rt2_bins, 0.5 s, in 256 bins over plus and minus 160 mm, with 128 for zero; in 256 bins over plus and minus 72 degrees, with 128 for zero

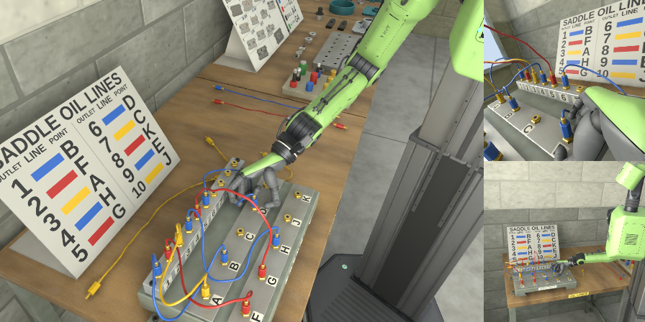R 426 -254 64, 53 47 -71, 67 -74 1, 30, tips 16 17 107, 16 80 106, 6 43 74, -10 40 68. Base. Camera 855 127 706, -54 -53 -65, -72 69 3

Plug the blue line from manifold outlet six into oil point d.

0 116 120 138 129 129 128 177 128 128 128 129 125 129 128 128 128 128 128 127 128 128 128
